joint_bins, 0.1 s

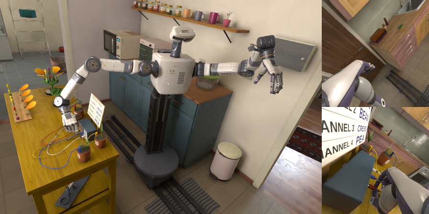R joints 27 98 -107 62 38 64 49, 212 -695 30, 16 16 -97, 94 27 20, 1, tips 18 35 106, 19 57 108, 7 44 64, -10 43 58, -22 42 52. L joints 110 36 -65 71 72 -99 31, 639 248 533, 0 0 -100, -100 0 0, 96, tips 15 12 123, 21 -106 124, 4 -106 125, -13 -107 122, -28 -104 102. Torso joints 718. Base. Camera 1298 -588 857, -80 34 -49, 32 94 12

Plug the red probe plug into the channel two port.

128 129 128 130 128 127 127 0 128 128 128 128 128 128 128 128 128 128 128 128 128 128 128 128 128 128 128 128 128 128 255 128 128 128 128 128 128 128 128 128 128 128 128 128 128 128 128 128 128 128
